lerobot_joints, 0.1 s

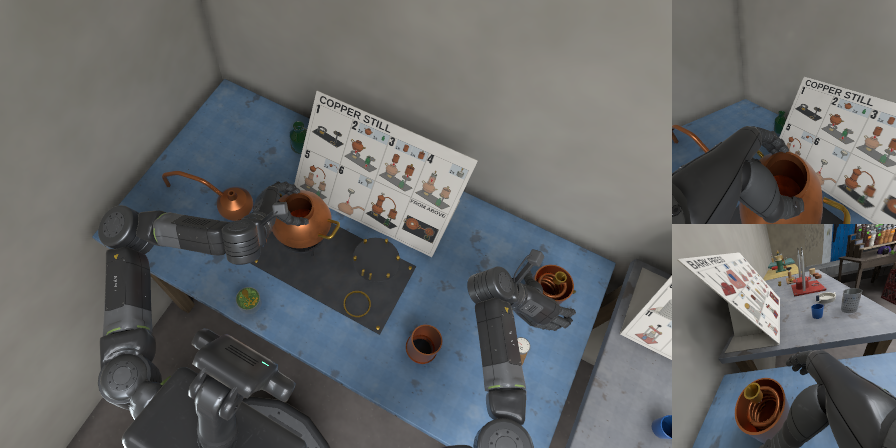R joints 119 46 -101 77 46 -92 155, 719 -444 132, 69 -16 -70, -31 -95 -8, 96, tips 15 -17 120, 21 111 121, 4 111 122, -13 112 119, -28 109 99. L joints 105 43 -65 121 -134 99 -51, 598 147 198, 52 -44 -73, -64 -76 0, 63, tips 15 -7 125, 24 -85 126, 6 -86 125, -10 -43 56, -22 -42 51. Torso joints 106. Base. Camera 146 -206 1294, 38 21 -90, 49 -87 0
{"right_j1.pos": 118.9, "right_j2.pos": 45.9, "right_j3.pos": -100.6, "right_j4.pos": 76.9, "right_j5.pos": 46.1, "right_j6.pos": -91.8, "right_j7.pos": 155.1, "right_grip.pos": 100, "right_thumb_x.pos": 15.0, "right_thumb_y.pos": -17.1, "right_thumb_z.pos": 120.4, "right_index_x.pos": 20.9, "right_index_y.pos": 111.0, "right_index_z.pos": 121.3, "right_middle_x.pos": 3.9, "right_middle_y.pos": 111.3, "right_middle_z.pos": 122.5, "right_ring_x.pos": -12.5, "right_ring_y.pos": 112.0, "right_ring_z.pos": 118.8, "right_little_x.pos": -28.1, "right_little_y.pos": 109.4, "right_little_z.pos": 98.8, "left_j1.pos": 105.2, "left_j2.pos": 43.2, "left_j3.pos": -65.4, "left_j4.pos": 120.9, "left_j5.pos": -134.4, "left_j6.pos": 99.4, "left_j7.pos": -51.3, "left_grip.pos": 66, "left_thumb_x.pos": 14.9, "left_thumb_y.pos": -7.2, "left_thumb_z.pos": 124.5, "left_index_x.pos": 23.7, "left_index_y.pos": -84.6, "left_index_z.pos": 125.6, "left_middle_x.pos": 5.9, "left_middle_y.pos": -86.2, "left_middle_z.pos": 125.2, "left_ring_x.pos": -10.5, "left_ring_y.pos": -42.5, "left_ring_z.pos": 55.9, "left_little_x.pos": -21.8, "left_little_y.pos": -41.6, "left_little_z.pos": 51.1, "t1.pos": 105.5, "forward.pos": 0.0, "left.pos": 0.0, "turn_left.pos": 0.0}

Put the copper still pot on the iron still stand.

{"right_j1.pos": 118.8, "right_j2.pos": 45.9, "right_j3.pos": -100.7, "right_j4.pos": 76.9, "right_j5.pos": 46.1, "right_j6.pos": -91.8, "right_j7.pos": 155.1, "right_grip.pos": 100, "right_thumb_x.pos": 15.1, "right_thumb_y.pos": -17.3, "right_thumb_z.pos": 120.2, "right_index_x.pos": 20.8, "right_index_y.pos": 110.9, "right_index_z.pos": 121.0, "right_middle_x.pos": 4.0, "right_middle_y.pos": 111.4, "right_middle_z.pos": 122.1, "right_ring_x.pos": -12.6, "right_ring_y.pos": 112.5, "right_ring_z.pos": 118.8, "right_little_x.pos": -28.1, "right_little_y.pos": 109.5, "right_little_z.pos": 99.1, "left_j1.pos": 105.5, "left_j2.pos": 42.9, "left_j3.pos": -65.7, "left_j4.pos": 120.4, "left_j5.pos": -134.1, "left_j6.pos": 99.9, "left_j7.pos": -52.0, "left_grip.pos": 50, "left_thumb_x.pos": 18.9, "left_thumb_y.pos": -50.1, "left_thumb_z.pos": 114.3, "left_index_x.pos": 22.2, "left_index_y.pos": -62.2, "left_index_z.pos": 122.5, "left_middle_x.pos": 5.6, "left_middle_y.pos": -64.1, "left_middle_z.pos": 120.1, "left_ring_x.pos": -10.7, "left_ring_y.pos": -42.8, "left_ring_z.pos": 55.5, "left_little_x.pos": -21.3, "left_little_y.pos": -41.5, "left_little_z.pos": 51.2, "t1.pos": 105.8, "forward.pos": 0.0, "left.pos": -0.1, "turn_left.pos": 0.0}
